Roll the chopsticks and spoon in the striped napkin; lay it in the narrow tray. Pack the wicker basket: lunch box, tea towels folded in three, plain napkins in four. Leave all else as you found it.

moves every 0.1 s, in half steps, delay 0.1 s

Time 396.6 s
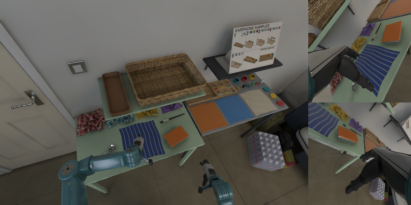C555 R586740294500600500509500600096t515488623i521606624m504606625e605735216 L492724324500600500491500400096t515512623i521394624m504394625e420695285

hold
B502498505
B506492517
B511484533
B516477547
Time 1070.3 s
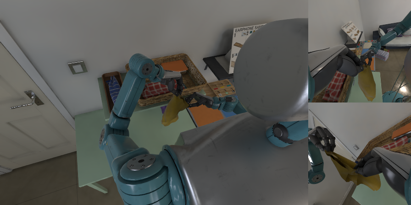C555 R550656357416510446446500584000t513546623i522547625m505550625e660641320 L533627351538588472435504424000t513455621i518445624m504445624e471637304

R520466510510502484500 L492502500
R520464510512500484500 L492502500500496498500
R518462510512500484500 L492502502500496498500
R514462510512500482500 L492502502498494500500
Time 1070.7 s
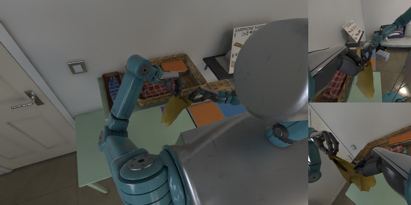C555 R555649359418524448446500584000t512546623i521548625m505551626e668629328 L531628351540587472438504422000t514455622i522445624m504445624e470637303

R512462510512502480500e525406555 L490502502498494500500
R508462508512502482500i497482491e519402554 L490502502498496498500
R506460506512502482500e511414542 L492502502500496498500
R502460504510502482500e507442524 L494502502500494498500
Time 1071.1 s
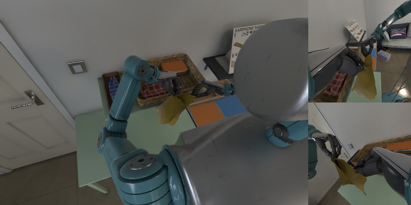C555 R557642361422539452447500585000t513547623i522548625m505551626e674611338 L529628352542587472441503420000t514455622i522445624m504445624e469638302

R498462504510502482500e502474510 L494502502498494498500
R494460504512502480500 L492502502498492496500
R494456504513504476500 L492502504498490496500
R492452506515506474500 L492502504496490496500
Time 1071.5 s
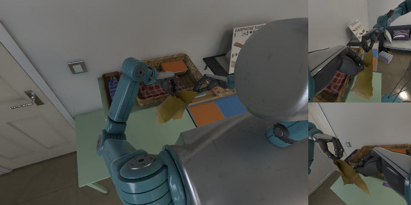C555 R557634362428554457449500586000t513547623i522548625m505551626e674603342 L528629353545585474445504417000t514455622i522445624m504445624e469639300

R492452506515504474500 L492502502496492494500
R492452504515504476500 L492502502496490494500
R492454502513504476500 L492502504498490494500
R492460502511504478500 L492502504498492496500
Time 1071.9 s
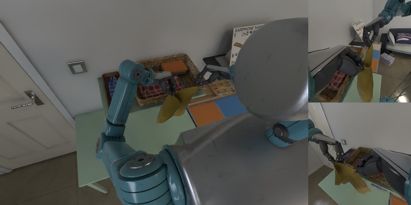C555 R556624363438571466452500588000t513548623i522548625m505551626e670601347 L527629353550583475451503413000t514455622i522445624m504445624e469640298

R494466502510502480500 L494502502498492496500
R496474502508502484500 L496502502498494496500
R496480502508502490500 L496502502498496498500
R498488500504500494500
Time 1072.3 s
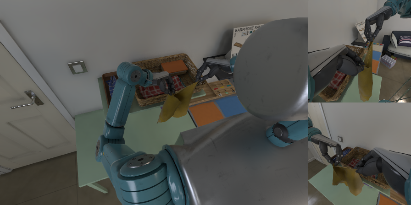C555 R555618364448581473454500589000t513548623i522548625m505551626e663600355 L526629354554581476456504410000t514455622i522445624m504445624e468641296

hold
hold
hold
hold
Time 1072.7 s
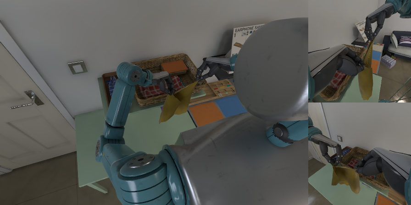C555 R555617364449582474454500589000t513548623i522548625m505551626e661599357 L526629354554581476456503410000t514455622i522445624m504445624e468641296

hold
hold
hold
hold
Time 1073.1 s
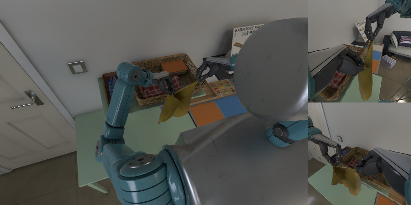C555 R555617364449582474454500589000t513548623i522548625m505551626e661599357 L526629354554581476456503410000t514455622i522445624m504445624e468641296

hold
hold
hold
hold
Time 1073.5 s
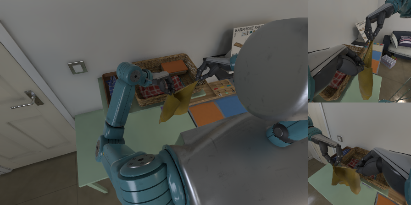C555 R555617364449582474454500589000t513548623i522548625m505551626e661599357 L526629354554581476456503410000t514455622i522445624m504445624e468641296

hold
hold
hold
hold
